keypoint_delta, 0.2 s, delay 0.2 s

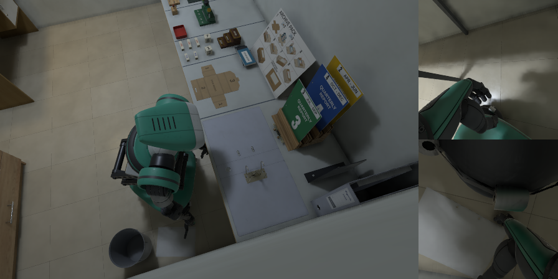R -236 1852 103, -16 61 -78, 4 79 61, 96, tips 15 -36 106, 21 130 107, 4 130 109, -13 131 104, -31 125 83. L -89 1557 615, -25 90 -35, -54 -43 -72, 41, tips 15 -19 125, 21 -75 125, 4 -75 125, -12 -75 122, -27 -77 109. Base. Camera 1922, -3 90 43, 100 3 0

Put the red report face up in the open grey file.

R500503500t499500499i500500500m501500501r500500500l500500500 L500500500503502503498498497t500500499m500500500r500500500 B500500500
